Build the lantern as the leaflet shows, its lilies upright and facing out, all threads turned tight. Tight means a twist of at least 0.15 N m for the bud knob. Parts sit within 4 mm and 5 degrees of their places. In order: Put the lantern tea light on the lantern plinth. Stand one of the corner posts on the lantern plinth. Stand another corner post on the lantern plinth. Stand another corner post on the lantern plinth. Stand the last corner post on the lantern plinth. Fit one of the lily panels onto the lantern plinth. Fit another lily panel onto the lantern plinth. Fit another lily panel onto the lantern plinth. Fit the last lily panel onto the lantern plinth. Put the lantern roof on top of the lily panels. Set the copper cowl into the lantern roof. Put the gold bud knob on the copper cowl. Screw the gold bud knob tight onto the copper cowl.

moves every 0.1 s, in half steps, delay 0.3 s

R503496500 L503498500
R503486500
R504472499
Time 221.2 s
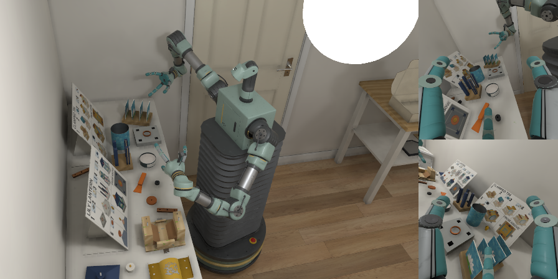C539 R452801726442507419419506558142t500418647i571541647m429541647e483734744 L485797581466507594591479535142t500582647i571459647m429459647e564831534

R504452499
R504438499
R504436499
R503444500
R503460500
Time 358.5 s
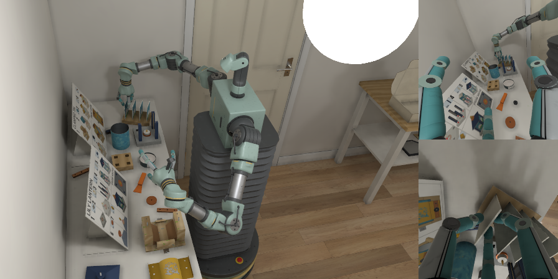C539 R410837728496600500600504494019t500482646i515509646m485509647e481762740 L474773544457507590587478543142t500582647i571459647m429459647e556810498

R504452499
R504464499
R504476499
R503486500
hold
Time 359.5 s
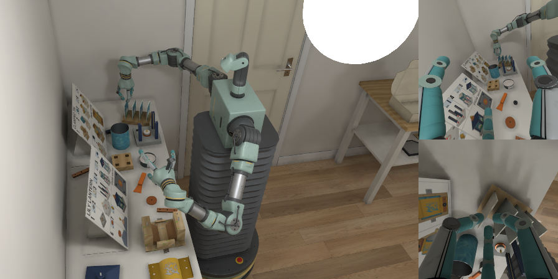C539 R410827728496600500600504494019t500482646i515509646m485509647e482758741 L474773544457507590587478543142t500582647i571459647m429459647e556810498

hold
R500486492501484499500t500492500i507504500m493504500
R496474484501466499500t500485500i514507500m487507500
R491466470501438499500
R487466460501416499500
R483470453503400497500
R481476449503394497500
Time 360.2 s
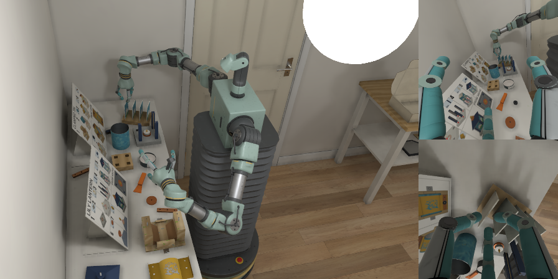C539 R410826727496600500600504500033t500475646i521512646m479512647e481758741 L474773544457507590587478543142t500582647i571459647m429459647e556810498

R480484450504390499500
R480490447503388500500
R480498450501388499500
R480502450501388499500
R480510450501388499500
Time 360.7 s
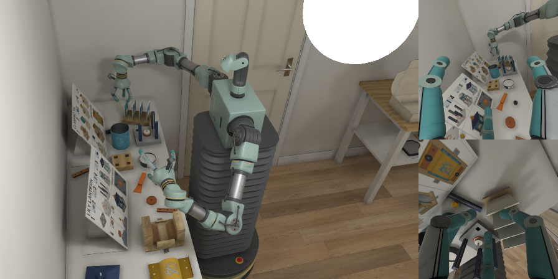C539 R406821719498600500581502559049t500467646i529516646m472516647e476755736 L474773544457507590587478543142t500582647i571459647m429459647e556810498

R481518449501388499500
R481530449501388499500
R483546450501390499500
R483570453501396499500
R484592457501406499500
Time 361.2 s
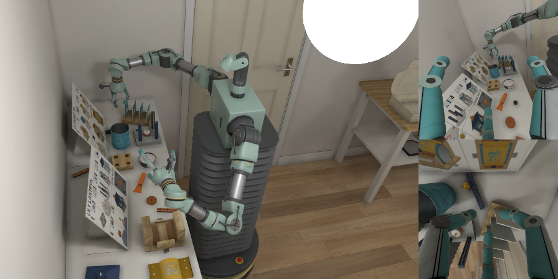C539 R402822709499600500519500598049t500467646i529516646m472516647e470754730 L474773544457507590587478543142t500582647i571459647m429459647e556810498

R488606467499428499500
R493608479500452500500
R499590490
R502566496
R504540499
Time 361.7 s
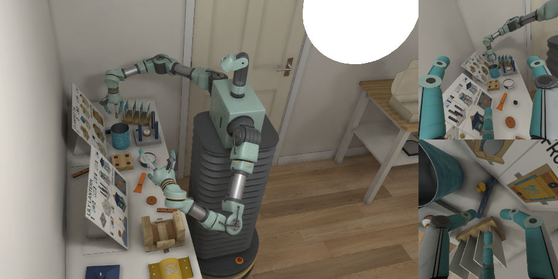C539 R398836700500600501454500589049t500467646i529516646m472516647e464760721 L474773544457507590587478543142t500582647i571459647m429459647e556810498

R504522499
hold
hold
hold
hold
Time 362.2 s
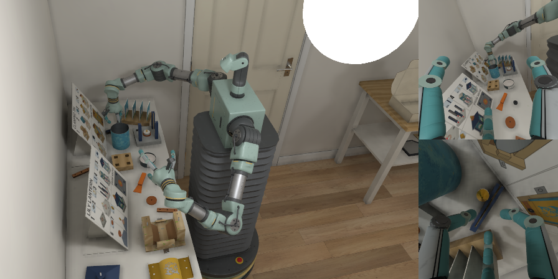C539 R398850699500600500445500583049t500467646i529516646m472516647e463768717 L474773544457507590587478543142t500582647i571459647m429459647e556810498

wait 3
R503502500499500499500
R504510499
R504518499
R503524497
R503532497
R503538497
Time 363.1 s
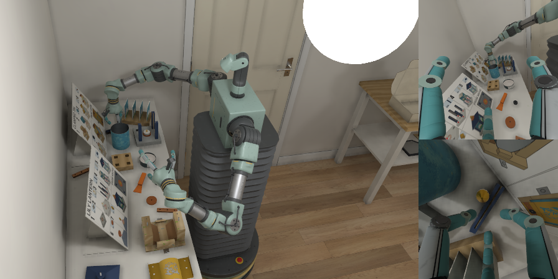C539 R398851699500600500445500584049t500467646i529516646m472516647e463769716 L474773544457507590587478543142t500582647i571459647m429459647e556810498

R504538499
R504530502
R503520500
R503514500
R503506500
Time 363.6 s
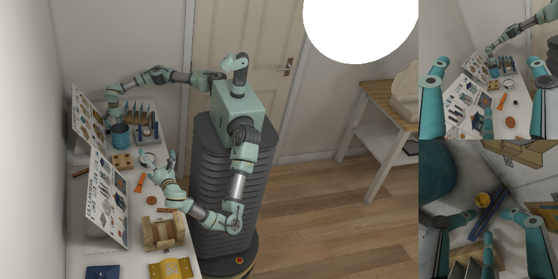C539 R398858699501600500445500584049t500467646i529516646m472516647e462773714 L474773544457507590587478543142t500582647i571459647m429459647e556810498

hold
hold
Rt500504500i497499500m504498500
Ri496498500m505497500
Rt500505500
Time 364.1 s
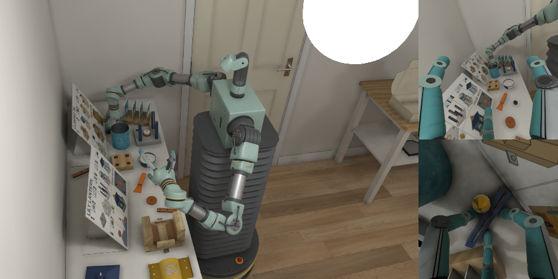C539 R398861699501600500445500583049t500467646i529516646m472516647e462775712 L474773544457507590587478543142t500582647i571459647m429459647e556810498

Rt500504500i496498500m505497500
Rt500504500i496498500m505497500
Rt500504500m505497499
Rt500504500i496498500m505497499
Rt500504500i497498500m505497500
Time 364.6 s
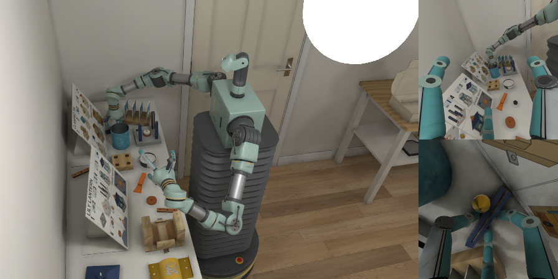C539 R398861699501600500445500584037t500473646i524514646m478513647e462775712 L474773544457507590587478543142t500582647i571459647m429459647e556810498

Rt500504500i497498500
Rt500499500i496498500m501499500
Rt500499500i496498500m499500500
Ri496497500
Ri496497500
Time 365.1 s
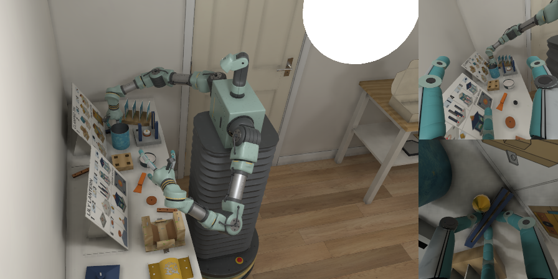C539 R398861699500600500445500583026t500478647i519511646m484510647e462775712 L474773544457507590587478543142t500582647i571459647m429459647e556810498

Ri496497500
Ri496497500
Rt500503499i498498499m503498499
Rt500508497i493495496m509495496
Rt500513495i487492492m515491492
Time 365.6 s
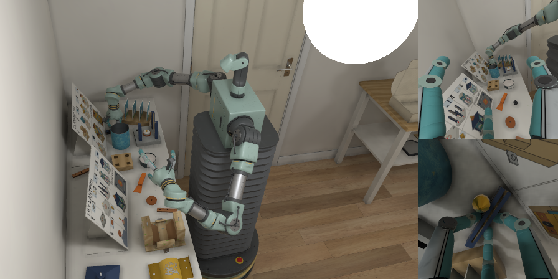C539 R398861699500600500445500584024t500477647i514509647m483510647e462775712 L474773544457507590587478543142t500582647i571459647m429459647e556810498

Rt500514494i486491491m514491492
Rt500515494i490490493m509492495
Rt500515493i496490496m503492497
Rt500514494
Ri497489496m502491497
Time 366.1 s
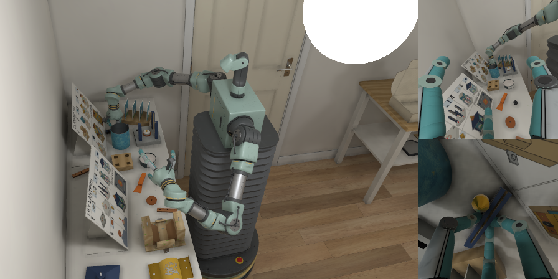C539 R398861699501600500445500584011t500479646i506507643m493507643e462775712 L474773544457507590587478543142t500582647i571459647m429459647e556810498

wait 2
R503494503i498488496m501491497
R503492506
R501490510
R501488510t500515493i499488497m500491498
R503482509
R503474506t500516493i500488497m499491499
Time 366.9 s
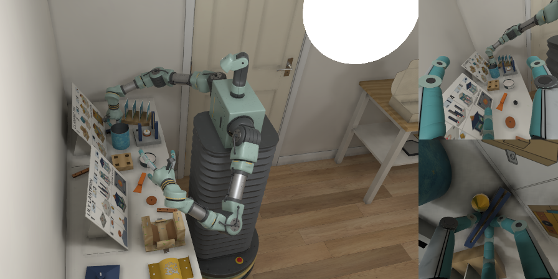C539 R398861699501600500445500583011t500478647i506507643m492507643e462775712 L474773544457507590587478543142t500582647i571459647m429459647e556810498

R503462503
R504450502
R504436499t500516492m498490498
R506426497
R506432494
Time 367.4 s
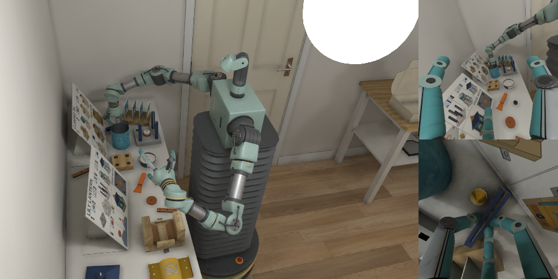C539 R397857700500600500445500583011t500478647i506506644m492506644e462773714 L474773544457507590587478543142t500582647i571459647m429459647e556810498

R506446494
R504464499
R504478499
hold
hold
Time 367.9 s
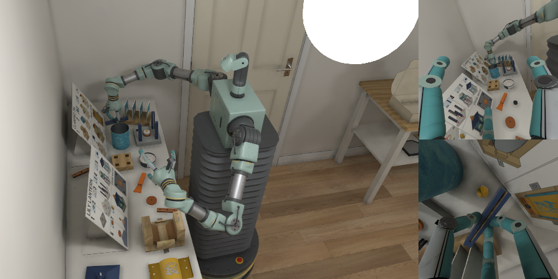C539 R398845700500600500445500583011t500477646i506506644m492506644e463766718 L474773544457507590587478543142t500582647i571459647m429459647e556810498

hold
R503496500
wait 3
R504470499499498501500
R507442493496496501500
R523408475489492503500
R542386452479486501500
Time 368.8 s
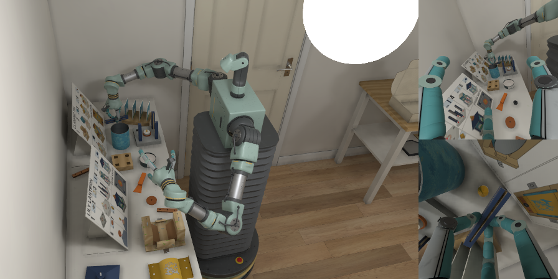C539 R398844700501600500445500584011t500477646i506506644m492506644e463764719 L474773544457507590587478543142t500582647i571459647m429459647e556810498

R563386424467480503500
R577394404460474505500
R589412390453470506500
R596426384450468509500
R601440379447468511500
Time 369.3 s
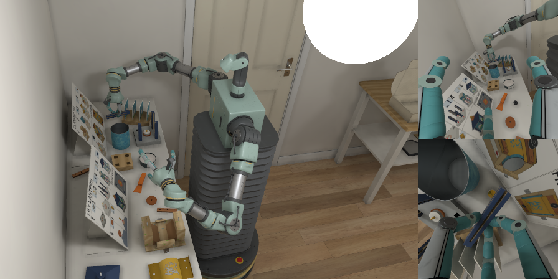C539 R402828694499600491440507580011t500477646i506506644m492506644e468757726 L474773544457507590587478543142t500582647i571459647m429459647e556810498

R601450377444468514500
R602456375444470517500
R604462374443470518500t500517492i501489497
R605470373443472521500e531528523
R605476370444472523500e524532516
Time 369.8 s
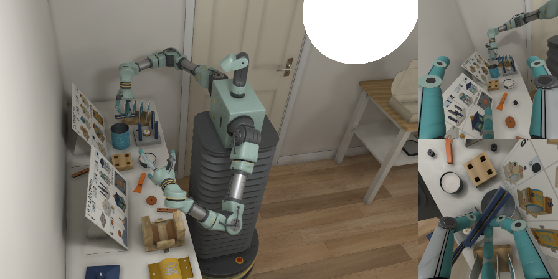C539 R420814671498591460424525560011t500477646i506506644m492506644e477757738 L474773544457507590587478543142t500582647i571459647m429459647e556810498

R605482370444474525500e517536509
R607486368443476527500e508544500
R607492368443478530500e500552492
R607496368443482530500e492560483
R607502368443484533500
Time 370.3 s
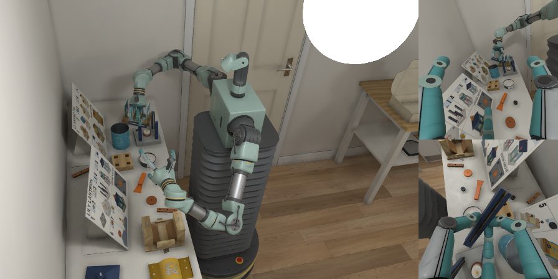C539 R439808645498571429411530533011t500477646i506506644m492506644e484762743 L474773544457507590587478543142t500582647i571459647m429459647e556810498

R605508370445486533500
R601512379447488531500e487616446
R595516391451490530500e506644439
R590524398454492527500e530670433
R586548399455494529500
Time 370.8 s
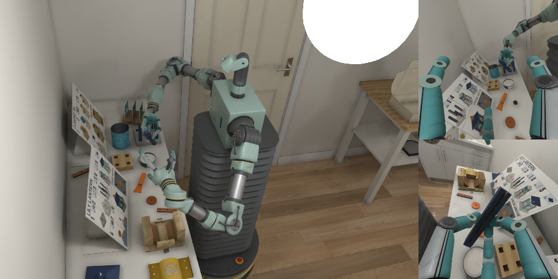C539 R459808619496540409403519512011t500477646i506506644m492506644e482773740 L474773544457507590587478543142t500582647i571459647m429459647e556810498

R577578410461498526500
R555614436471500519500
R533636465
R516640488
R507626499
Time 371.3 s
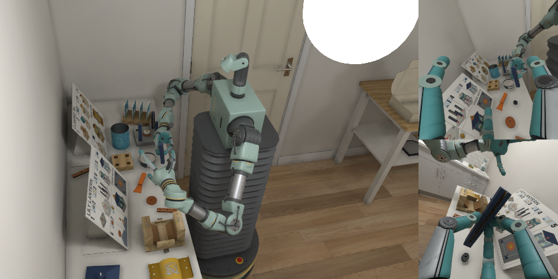C539 R475814598497510401400502503011t500477646i506506644m492506644e487803726 L474773544457507590587478543142t500582647i571459647m429459647e556810498

R504596502
R503566503
R504538502
hold
R501506501
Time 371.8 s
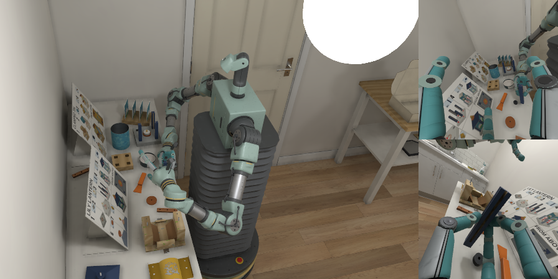C539 R479839594496502400400498504011t500477646i506506644m492506644e487811718 L474773544457507590587478543142t500582647i571459647m429459647e556810498

hold
hold
hold
hold
hold
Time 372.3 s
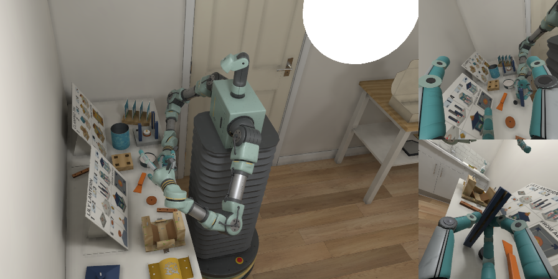C539 R480844594496503400400498503011t500477646i506506644m492506644e486812716 L474773544457507590587478543142t500582647i571459647m429459647e556810498

hold
R501504501t500516493i502490498m498492499
R501510501t500514494i503492499m497494499
R503514500t500512495i504493500m496495500
R503512500t500511495i504494500m496496500
R503508500t500510496i504495500m496496501
hold
R501500501t500509496i504495500m497496500
Rt500509497
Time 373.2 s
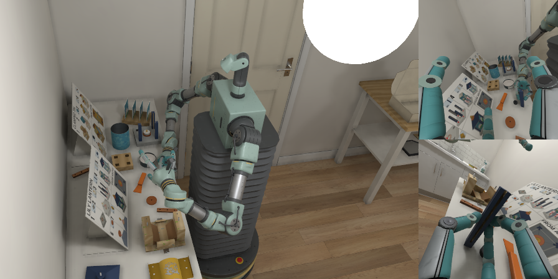C539 R479846594496503400400498503013t500478646i507506644m490506644e486813715 L474773544457507590587478543142t500582647i571459647m429459647e556810498

Rt500508497
Rm498496500
Ri502495500
hold
hold
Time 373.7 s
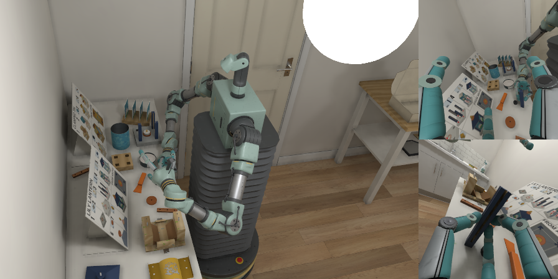C539 R480847593497503400400498503015t500478647i509507644m489507645e486813715 L474773544457507590587478543142t500582647i571459647m429459647e556810498

hold
Rt500506498i501497500m499497500
R501500501t500502499i501499500m500499500
Rt500499500i501500500m499500500
Rt500498500i502501500m498501500
Rt500497500i503501500m496502500
Rt500496500i504502500m496502500
Rt500490500i515507501m487507501
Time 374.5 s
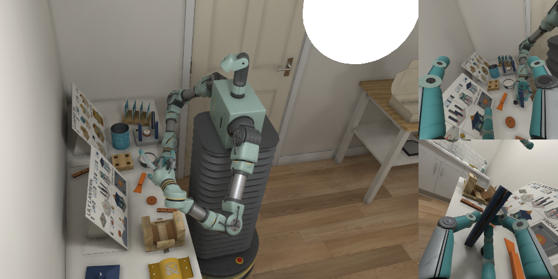C539 R479847594496503400400498504018t500476647i510508645m488508645e486813715 L474773544457507590587478543142t500582647i571459647m429459647e556810498

Rt500494499i514507501
Rt500498500i512506501m490505501
Rt500501500i506503501
hold
hold
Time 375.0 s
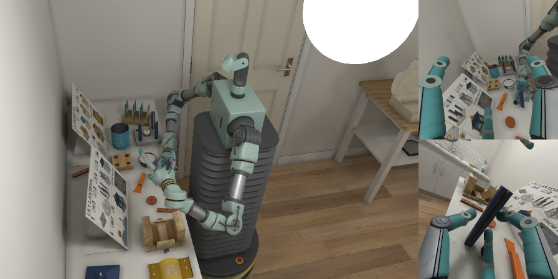C539 R480847594496503400400498503043t500467646i523514646m476514646e486813715 L474773544457507590587478543142t500582647i571459647m429459647e556810498

hold
hold
hold
hold
hold
R501496507
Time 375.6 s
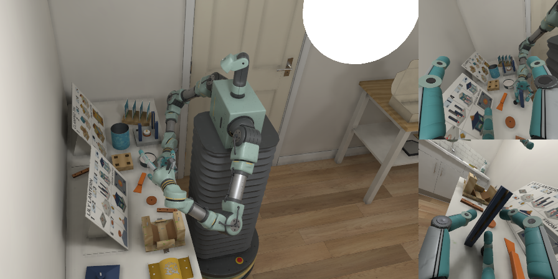C539 R480847593496503400400498503047t500468647i527516647m473516646e486813715 L474773544457507590587478543142t500582647i571459647m429459647e556810498

R503494511
R502492520
R504490527
R503490535
R505488543
R505488543
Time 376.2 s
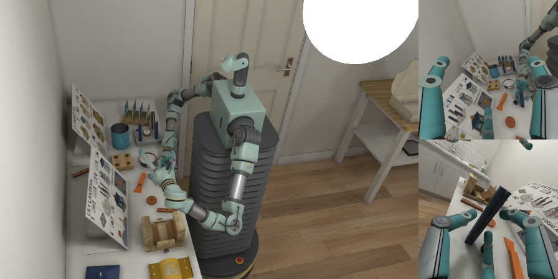C539 R480847595496503400400498504047t500468647i527516647m473516646e486812716 L474773544457507590587478543142t500582647i571459647m429459647e556810498

R505490537
R504492524
R502494514
hold
hold
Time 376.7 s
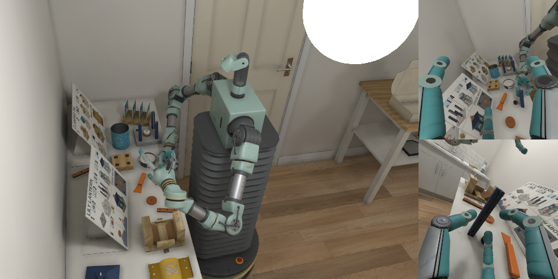C539 R480845602496503400400498504047t500468647i527516647m473516646e487808722 L474773544457507590587478543142t500582647i571459647m429459647e556810498

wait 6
R501486501
R501470501501500499500
R501446501
R501424501504500499500
R503404500510500499500
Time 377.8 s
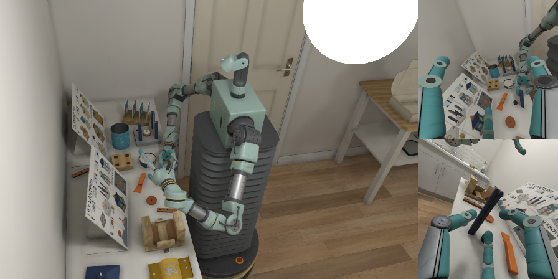C539 R480844603496503400400498503047t500468647i527516647m473516646e487807723 L474773544457507590587478543142t500582647i571459647m429459647e556810498

R504392499516500499500
R507392496526498498500
R509398495533498497500e522510512
R510414485541498497500e499520482
R506432469548500498500
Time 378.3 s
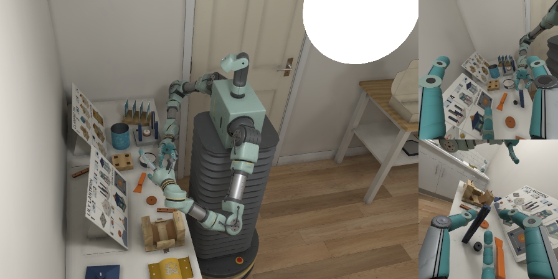C539 R479831603496507400400499504047t500468647i527516647m473516646e488803728 L474773544457507590587478543142t500582647i571459647m429459647e556810498

R505448453552502497500t500502500i499499500m501500500
R504458446561504497500t500505500i496497500m504498500
R506468445568504496500t500505500
R507474452576504496500t500505500i496497500m504498500
R507482466586502495500t500502499i497499499
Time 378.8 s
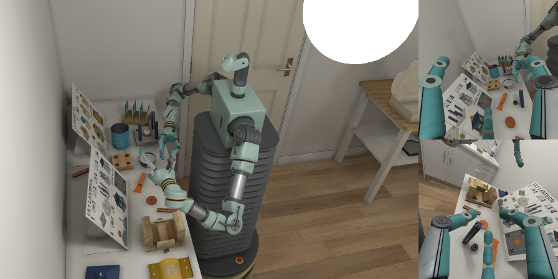C539 R481816599498533406400500502047t500469647i527516647m473516646e487806724 L474773544457507590587478543142t500582647i571459647m429459647e556810498

R505488482593502497500t500506498i493496497m506496498
R503492494598502495500t500501500i499500500m500499500
R503504500598502498500t500503499i496498499m503498499
R501526504595502498500t500498501i502501501m499501501
R501546507586502498500i502501501m499501501
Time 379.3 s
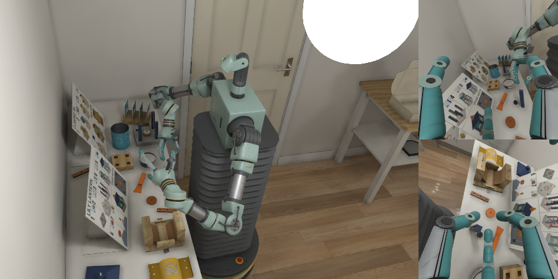C539 R482813590499574433400501503033t500476646i521512646m479513646e460792692 L474773544457507590587478543142t500582647i571459647m429459647e556810498

R501556507568504499500
R500552506547502500500
R501540504527502499500
R501526504
R503514503506500500500e505512487
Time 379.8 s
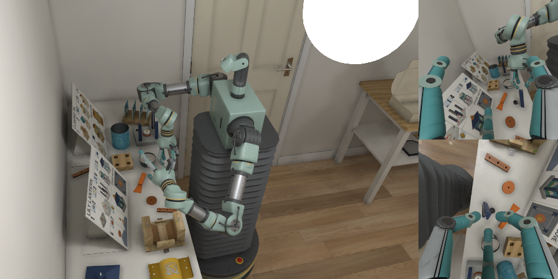C539 R482819591500599487400500505033t500476646i521512646m479512646e452768662 L474773543457507590587478543142t500582647i571459647m429459647e556810498

R503508503503500500500
R501502501
hold
hold
hold
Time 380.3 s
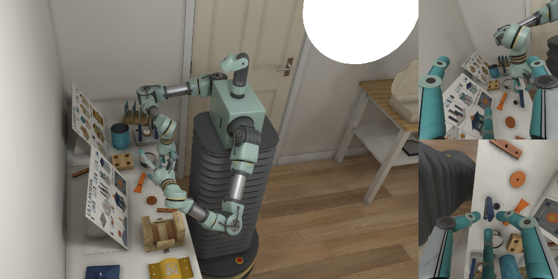C539 R482825592500600500400500506033t500475646i521512646m479512646e453769656 L474773544457507590587478543142t500582647i571459647m429459647e556810498

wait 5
R501498504
hold
hold
R501498504
hold
hold
R503504503
R503510503
R503520503
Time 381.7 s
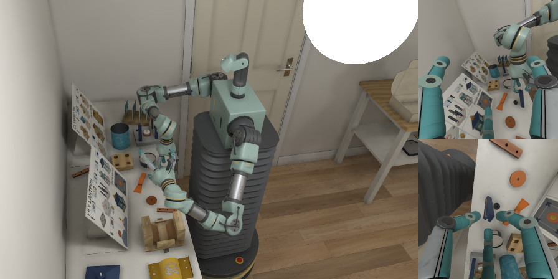C539 R482825592500600500400500506033t500475646i521512646m479512646e453769656 L474773543457507590587478543142t500582647i571459647m429459647e556810498

R503530503
R503546503
R503562503
R503580503
R501592501m501500500e517566506
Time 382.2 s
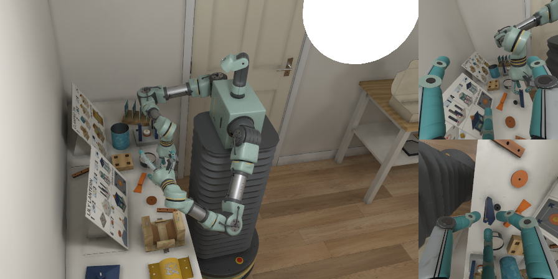C539 R482829592500600500400500506033t500475646i521512646m479512646e453771656 L474773543457507590587478543142t500582647i571459647m429459647e556810498

R501590504t500504499i495497498m505497498e518566508
R501580504t500500501i501500500m501500500
R501562504t500500501i500500501
R501544501t500503500i498499501m502499501
R501530501t500506500
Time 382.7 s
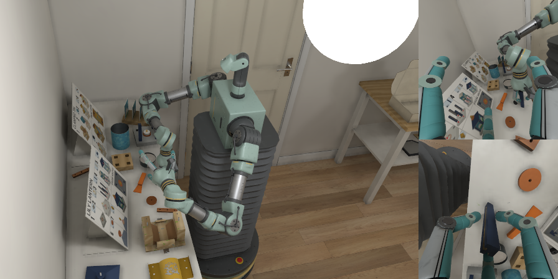C539 R482845592500600500400500506029t500477646i519511646m481511646e455781657 L474773543457507590587478543142t500582647i571459647m429459647e556810498

R501518501t500506500i495497500m504497500
R501510501t500505500i496497500m504497500
Rt500506500i496497500m504497500
Rt500506500i499500500m502499500
Rt500505500m500500499
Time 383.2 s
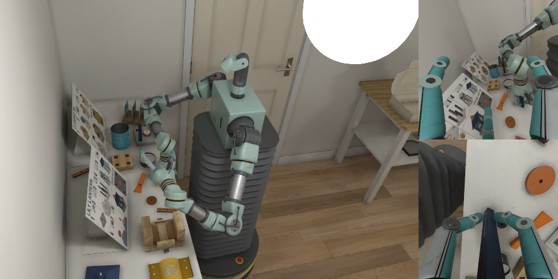C539 R482853592500600500400500506022t500482647i517510647m483510647e457787658 L474773543457507590587478543142t500582647i571459647m429459647e556810498

Rt500503498i494497497m506497497
Rt500507495i487493494m512494494
Rt500512493i482490490m518491491
hold
R503496503t500512494m517492491
R503472503
R501442504i483493491m517493491
R501396501
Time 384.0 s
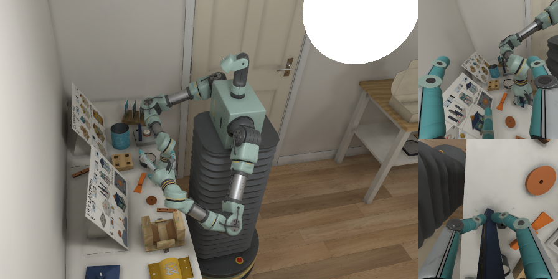C539 R482853592500600500400500506013t500488646i515507646m486507646e457787658 L474773543457507590587478543142t500582647i571459647m429459647e556810498

R500362506500502500500e476418495
R487344521498506504500
R469344540494514508500
R449362568481524521500
R433386592471532530500i482494491m518494491
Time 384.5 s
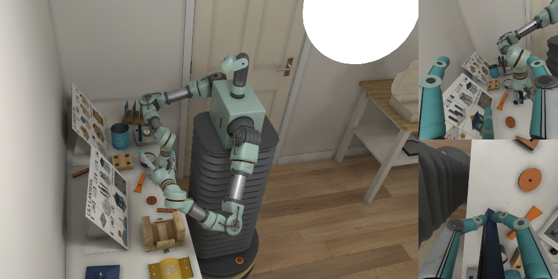C539 R482841592500600500400500506012t500489646i515506646m486506646e455779657 L474773543457507590587478543142t500582647i571459647m429459647e556810498

R421410614465540536500e496460664
R413430627467544532500e513476676
R412446634477546522500
R410458638488548514500
R413468644496550507500
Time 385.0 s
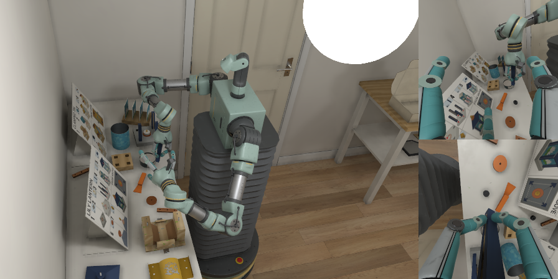C539 R471816604486598488403488522012t500489646i514507646m486507646e450763675 L474773543457507590587478543142t500582647i571459647m429459647e556810498

R414476648498552504500
R420488654499554501500t500509495i481494490
R425496657500554500500
R434508660500554500500
R438516661500554500500
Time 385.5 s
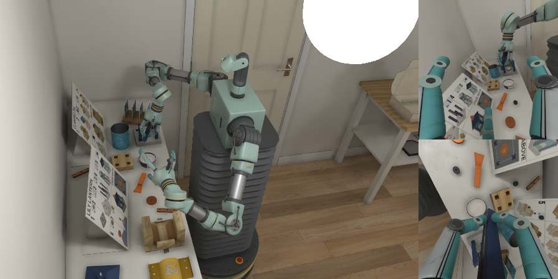C539 R453808630471595486417482553012t500489646i514507646m486507646e457759707 L474773544457507590587478543142t500582647i571459647m429459647e556810498

R444526661497552491500i481494490m519494490
R446536659498550480500
R455550653497548462500
R460566643497544450500
R469590627497540453500
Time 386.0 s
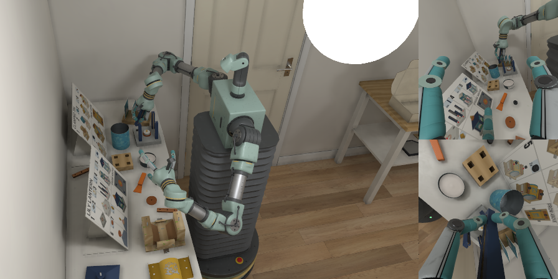C539 R439809661469595496441484579012t500489645i514507646m486507646e472759732 L474773544457507590587478543142t500582647i571459647m429459647e556810498

R476612605500534462500
R487624573501522477500
R496622542
R501600518
R504572504
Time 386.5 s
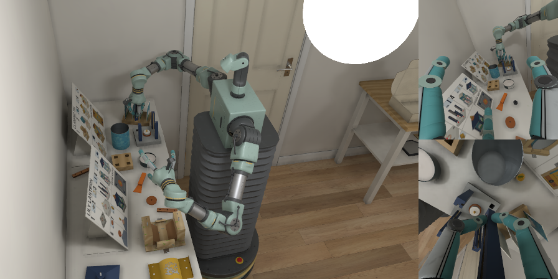C539 R432824688495600500464499593012t500490645i514507646m486507646e481762741 L474773544457507590587478543142t500582647i571459647m429459647e556810498

R503544500501502501500
R501524499t500508496i480495490m520495490
hold
hold
R503498500
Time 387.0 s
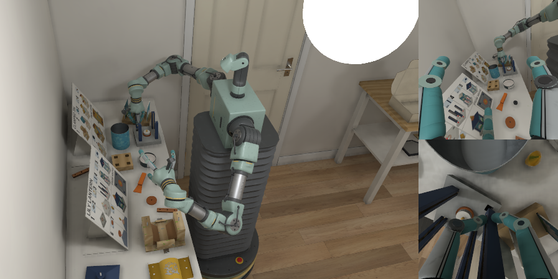C539 R431843693501600500469500595012t500490645i514507646m486507646e482769740 L474773544457507590587478543142t500582647i571459647m429459647e556810498

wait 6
R503496497t500506497i480495490
hold
hold
hold
Ri480496490
